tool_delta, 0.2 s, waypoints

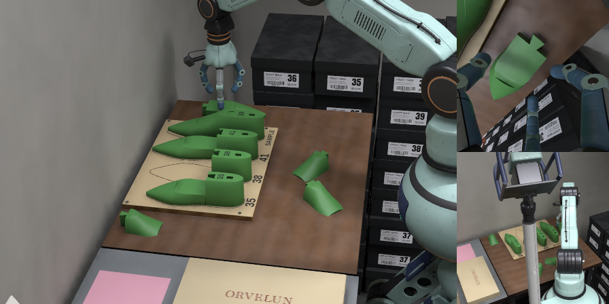R -58 999 1785, 1 100 0, 3 0 100, 79, tips 0 -70 147, 31 18 146, -31 18 147. Base. Camera 1858, -2 56 83, 100 4 0

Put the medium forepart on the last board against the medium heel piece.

R500500500500500500502t500496500i499499500m501499500 B500500500
